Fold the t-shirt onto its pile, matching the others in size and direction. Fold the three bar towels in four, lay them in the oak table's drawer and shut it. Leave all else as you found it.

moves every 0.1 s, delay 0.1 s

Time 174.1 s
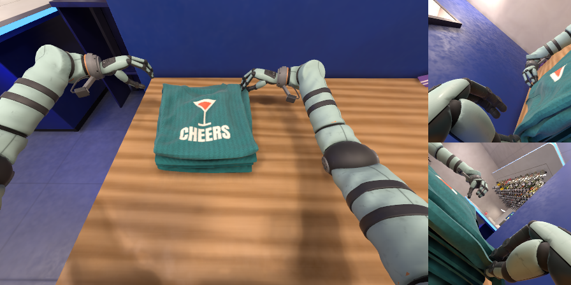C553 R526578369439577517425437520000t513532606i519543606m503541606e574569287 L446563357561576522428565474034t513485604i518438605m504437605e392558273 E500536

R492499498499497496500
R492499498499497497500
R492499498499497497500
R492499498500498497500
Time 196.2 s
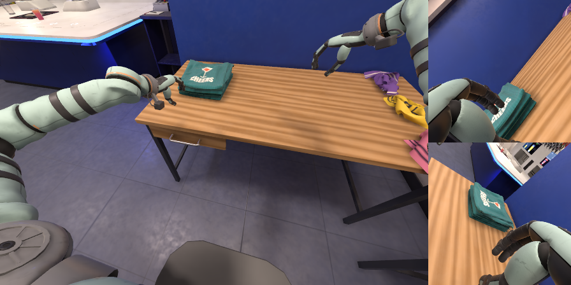C550 R581554365492599511442486580030t513518605i518560605m504560605e595545277 L462578363521588542459547421050t512492604i518429605m504430605e381553283 E515542

L485538484512495494500
L486541486513494495500
L487543487513494495500
L487546488513494495500
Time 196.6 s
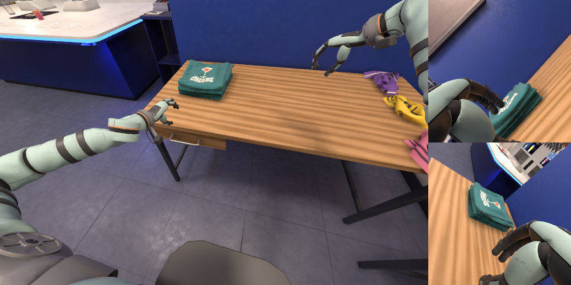C550 R582555365492599511442486580030t513518605i518560605m504560605e595545277 L455595357525577559470564429050t512492604i518429605m504430605e378576268 E515542

L488548489514494496500
L490547491514494496500
L492544493512494496500
L494540495511494496500t500498500i500501500m500501500
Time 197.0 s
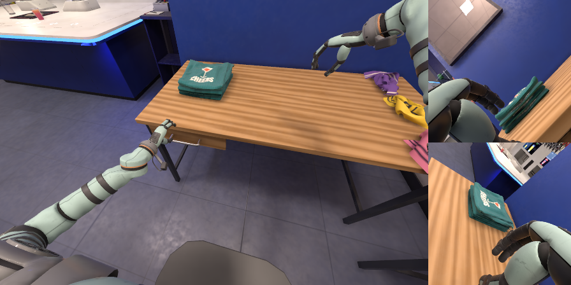C550 R582554365492599511442486580030t513518605i518560605m504560605e595545277 L450615353525562575480579442050t512492604i518429605m504430605e395608245 E515542

L495538498510495497500t500496500i500502500
L497539500508496498500t500499500i500501500e612537479
L501536504507497498500i500501500m500501500
L505529510507499498500
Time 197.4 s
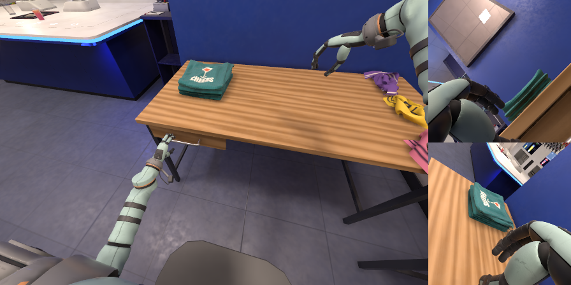C550 R581554365492599511442486580030t513518605i518560605m504560605e595545277 L447632354523550584487587452047t513490604i518431605m504430605e436625235 E515542

L506524514505500498500e523500525
L505519516504499499500e509498526
L503511511e503499518
L502503504501500500500
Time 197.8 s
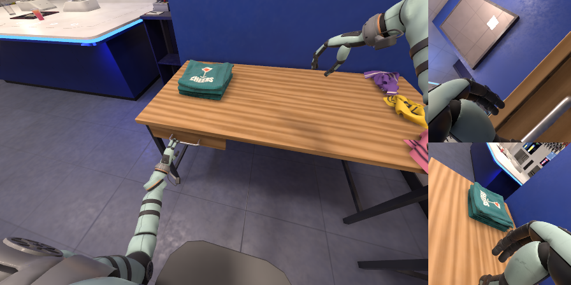C550 R581555365492599511442486580030t513518605i518560605m504560605e595545277 L450643360523542588489591459047t512490604i518431605m504431605e443624244 E515542

hold
hold
L500500503
L501502507t500497500i500503500m500503500
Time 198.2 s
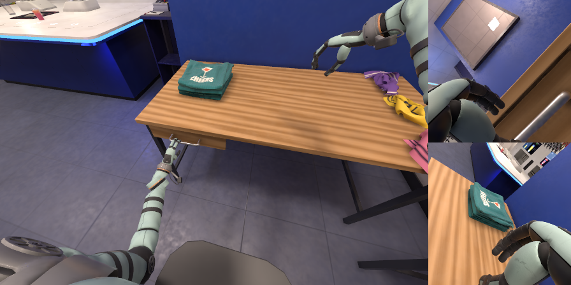C550 R581554365492599511442486580030t513518605i518560605m504560605e595545277 L450643361523542588489591460047t512490604i518431605m504431605e443624245 E515542

L503503510t500495500m500502500
L503504511t501484498i500510499m500505499
L503504513t500496500i500504500m500504500
L504505513t501491499i500507499m500505499
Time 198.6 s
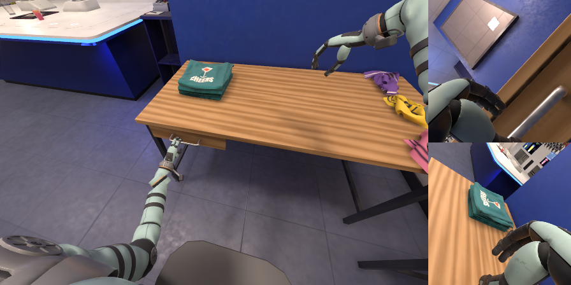C550 R581554365492599511442486580030t513518605i518560605m504560605e595545277 L451645366523542588489591460034t513482604i518437605m504434605e444623252 E515542

L503505513t500502501i500501501m500501501
L503504512t500499500i500502500m500501500
L503503510t501485496i500510498m500506499
L502502508t500501500i501500500m500502500
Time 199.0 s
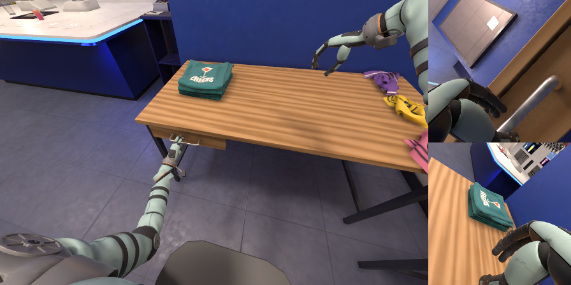C550 R581554365492599511442486580030t513518605i518560605m504560605e595545277 L453648372523542588489591460029t513480604i518440605m504437605e444621259 E515542

L501501504i500498501m500502501
Lt499510502m500499501
Lt499505501
Lt500499501i500502500m500503500
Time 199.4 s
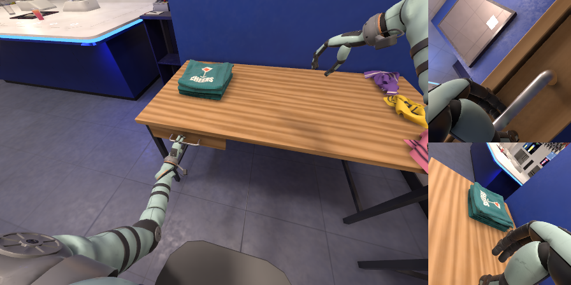C550 R581554365492599511442486580030t513518605i518560605m504560605e595545277 L453649374523542588489591460030t513482604i518440606m504439606e445621261 E515542

Lt500493499i500506499m500503499
Lt500497500i500503500m500502500
Li500501500m500501500
Lt500499500i500502500m500502500
Lt500497499i500503499m500501499
Lt501485496i500511497m500505498
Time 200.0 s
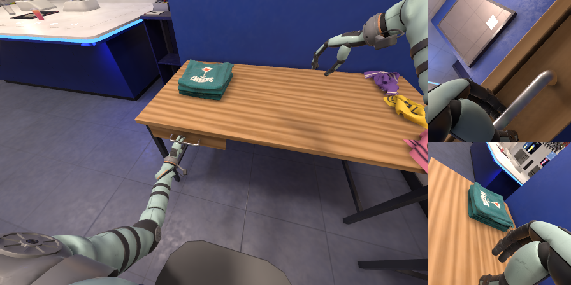C550 R581554365492599511442486580030t513518605i518560605m504560605e595545277 L454649373523542588489591459021t513477604i518445605m504443605e444621261 E515542

Lt500499500i500501500m500501500
Lt501490497i500507498m500504499
Lt502484493i499510496m500506498
Lt502482493i499512496m500507498
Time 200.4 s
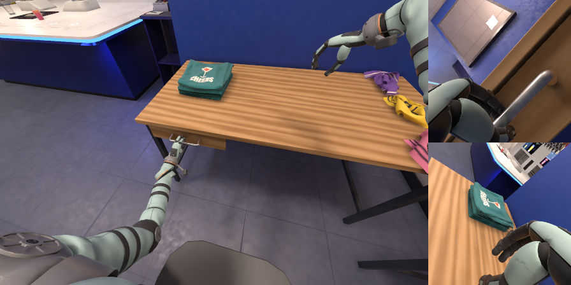C550 R581554365492599511442486580030t513518605i518560605m504560605e595545277 L454649373523542588489591459007t513470602i518453603m504447604e445621261 E515542

Lt503475488i499514494m500508497
Lt504473485i500514493m500507497
Lt503474486m500507498
Lt503479490i501511495m500503500
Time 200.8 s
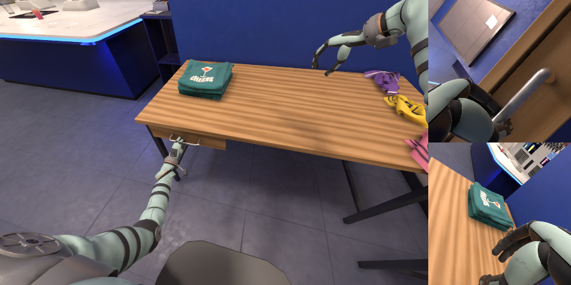C550 R581554364492599511442486580030t513518605i518560605m504560605e595545276 L454650373523542588489591459000t513465601i515458601m504456601e445621260 E515542

Lt502484494i501507498m500499502
Lt502482492i502507497
Lt505471483i502515492m500503498
Lt505469481i501516491m500505497
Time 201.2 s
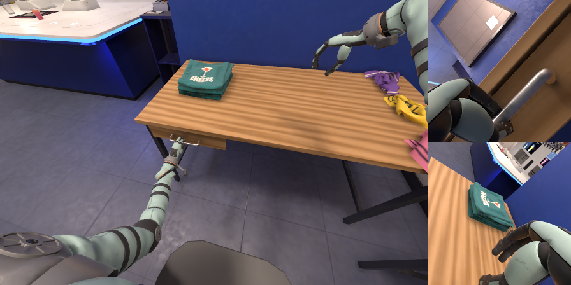C550 R581554364492599511442486580030t513518605i518560605m504560605e596545276 L454650373523542588489591460000t513467602i517458602m504456602e445621261 E515542

Lt505467479i499518490m500508496
Lm500505498
Lm501504499
Lt505467479
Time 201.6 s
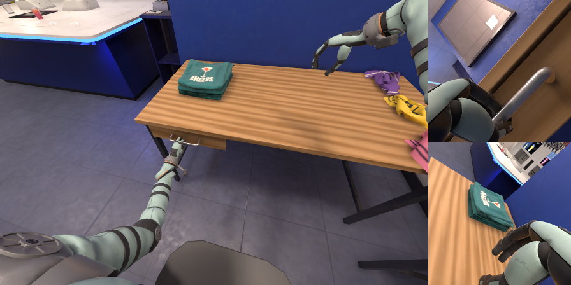C550 R581554364492599511442486580030t513518605i518560605m504560605e596545276 L454650373523542588489591460000t513466602i517459602m503459601e445621260 E515542

Li499518490
hold
hold
L499494493
L498494489i499519488
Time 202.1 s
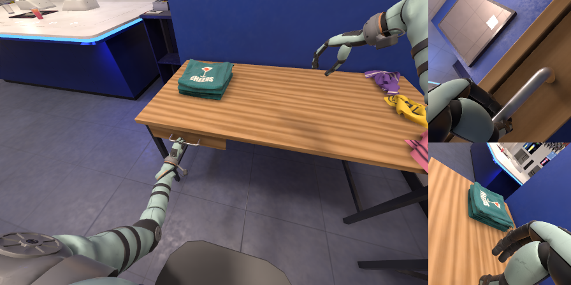C550 R581554364492599511442486580030t513518605i518560605m504560605e596545276 L454650373523542588489591460000t513466602i517459603m504459601e445621260 E515542

L497494487m500505497
L497494486
L497494484
L497494483
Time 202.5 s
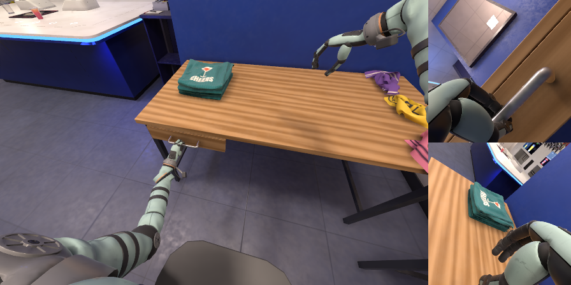C550 R581554364492599511442486580030t513518605i518560605m504560605e596545276 L452650368523542588489591459000t513466602i517459603m505460601e444622254 E515542

L496495483
L496495482
L496495481
L495495480
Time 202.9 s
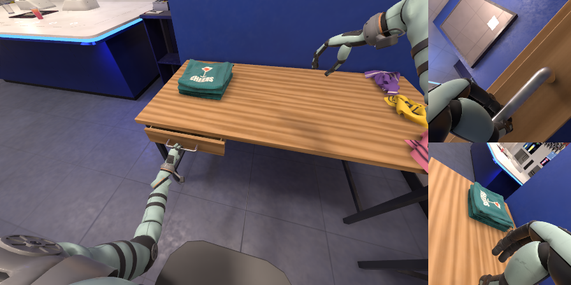C550 R581554364492599511442486580030t513518605i518560605m504560605e596545276 L451650362523542588489591459000t513466602i517459603m505460601e443624247 E515542

L495495480e493502482
L496495480
L495495479500500500500
L495495479
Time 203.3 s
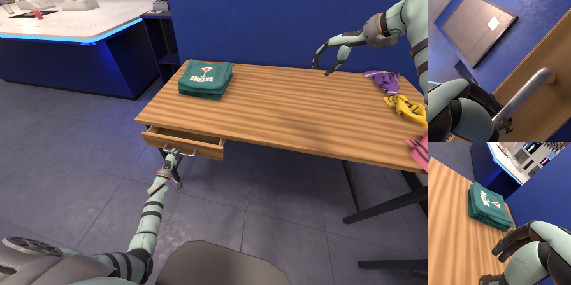C550 R581554364492599511442486580030t513518605i518560605m504560605e596545276 L449650355523542588489591459000t513466602i517459603m505460601e442624239 E515542

L495495479e490500481
L495495478
L495495478
L495495478
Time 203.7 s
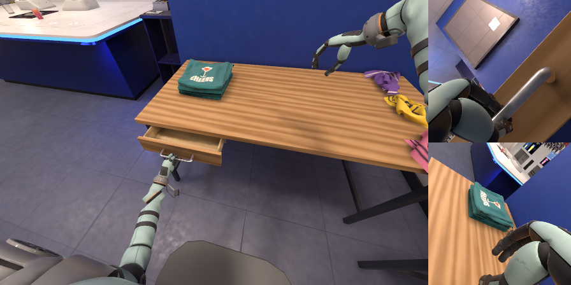C550 R581554364492599511442486580030t513518605i518560605m504560605e596545276 L446650346523542588490591459000t513466602i517460603m505460601e439624231 E515542

L495495479
L495495479
L495495479e490497483
L495495480
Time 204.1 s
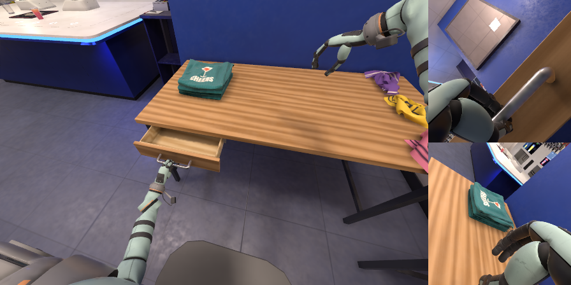C550 R581554364492599511442486580030t513518605i518560605m504560605e595545276 L444650338523542588490591459000t513466602i517460603m505460601e437623224 E515542

L496495480
L496495480
L496495481
L496495482
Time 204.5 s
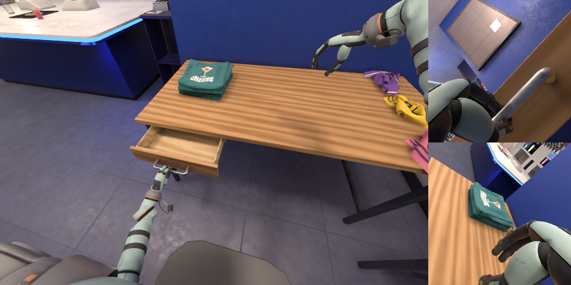C550 R581554365492599511442486580030t513518605i518560605m504560605e596545276 L442650331523542588490591459000t513466602i517460603m505460601e436622217 E515542

L496495483
L497495484
L497495485
L497495485
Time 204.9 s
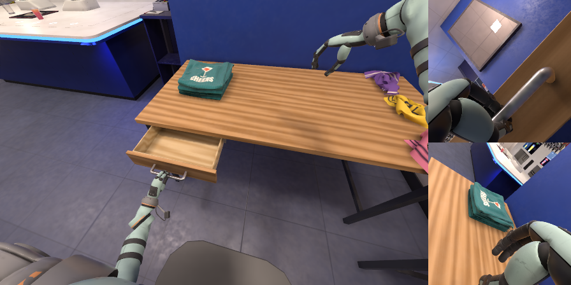C550 R581554365492599511442486580030t513518605i518560605m504560605e596545276 L441650325523542588490591459000t513466602i517460603m505460601e435621212 E515542

L497495487
L498495488
L499495492
hold
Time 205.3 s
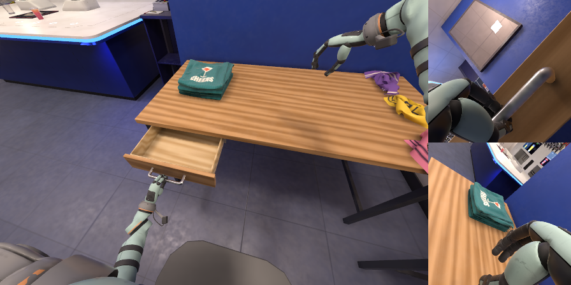C550 R581554365492599511442486580030t513518605i518560605m504560605e595545276 L440650321523542588490591459000t513466602i517460603m505460601e435620209 E515542

Lt506467479i499518489m499503498
hold
L500495497
L500495495e493498497
